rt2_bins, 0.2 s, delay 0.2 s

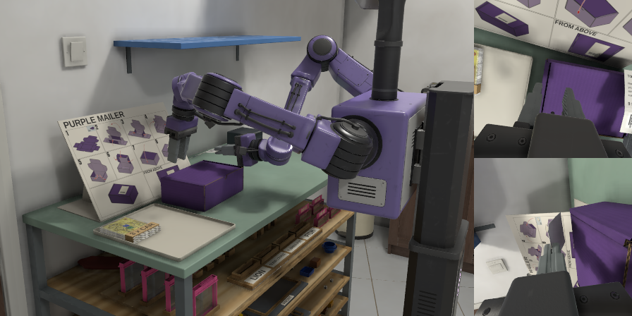R 568 -80 137, 99 -2 -13, -13 0 -99, 0. L 616 86 148, 21 -1 -98, -2 -100 0, 34. Base. Camera -230 1247 536, 47 -84 -27, -87 -49 0

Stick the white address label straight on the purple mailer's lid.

0 127 130 128 128 128 128 254 128 128 128 128 128 128 164 128 128 128
